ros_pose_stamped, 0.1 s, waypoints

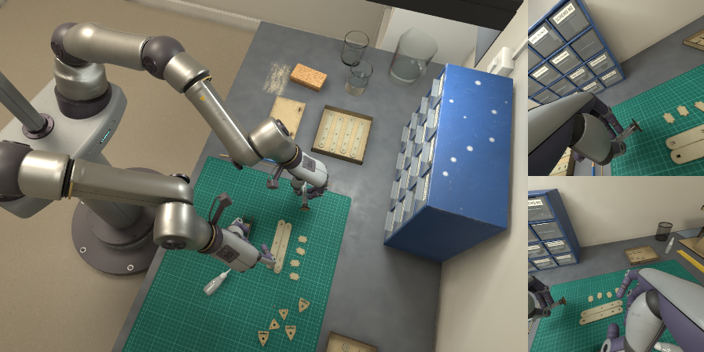R 711 -14 144, -2 58 -81, 91 -33 -26, 20, tips 17 22 116, 26 81 114, 5 36 98, -11 31 88. L 761 178 75, -5 -7 -100, -92 -38 7, 12, tips 16 -38 137, 24 -67 138, 5 -66 138, -11 -28 71. Camera 843 -230 1010, -20 39 -90, 88 47 1
right_pose: {position: {x: 0.7114, y: -0.0141, z: 0.1441}, orientation: {x: -0.799, y: -0.518, z: -0.157, w: 0.263}}
right_gripper: {position: 0.0201}
right_thumb: {thumb_x: 0.0173, thumb_y: 0.0222, thumb_z: 0.1161}
right_index: {index_x: 0.0259, index_y: 0.0813, index_z: 0.1145}
right_middle: {middle_x: 0.0055, middle_y: 0.0364, middle_z: 0.0983}
right_ring: {ring_x: -0.0109, ring_y: 0.0310, ring_z: 0.0878}
left_pose: {position: {x: 0.7608, y: 0.1776, z: 0.0751}, orientation: {x: 0.830, y: -0.557, z: 0.002, w: 0.044}}
left_gripper: {position: 0.0117}
left_thumb: {thumb_x: 0.0163, thumb_y: -0.0381, thumb_z: 0.1369}
left_index: {index_x: 0.0239, index_y: -0.0672, index_z: 0.1376}
left_middle: {middle_x: 0.0055, middle_y: -0.0655, middle_z: 0.1382}
left_ring: {ring_x: -0.0110, ring_y: -0.0279, ring_z: 0.0706}

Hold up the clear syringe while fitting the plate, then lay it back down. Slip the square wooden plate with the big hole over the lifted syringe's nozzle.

right_pose: {position: {x: 0.7099, y: -0.0171, z: 0.1448}, orientation: {x: -0.799, y: -0.525, z: -0.152, w: 0.250}}
right_gripper: {position: 0.0199}
right_thumb: {thumb_x: 0.0173, thumb_y: 0.0221, thumb_z: 0.1161}
right_index: {index_x: 0.0261, index_y: 0.0803, index_z: 0.1144}
right_middle: {middle_x: 0.0055, middle_y: 0.0366, middle_z: 0.0978}
right_ring: {ring_x: -0.0109, ring_y: 0.0301, ring_z: 0.0867}
left_pose: {position: {x: 0.7720, y: 0.1825, z: 0.0521}, orientation: {x: 0.838, y: -0.545, z: 0.000, w: 0.005}}
left_gripper: {position: 0.0000}
left_thumb: {thumb_x: 0.0167, thumb_y: -0.0470, thumb_z: 0.1342}
left_index: {index_x: 0.0238, index_y: -0.0640, index_z: 0.1366}
left_middle: {middle_x: 0.0055, middle_y: -0.0605, middle_z: 0.1362}
left_ring: {ring_x: -0.0109, ring_y: -0.0279, ring_z: 0.0713}
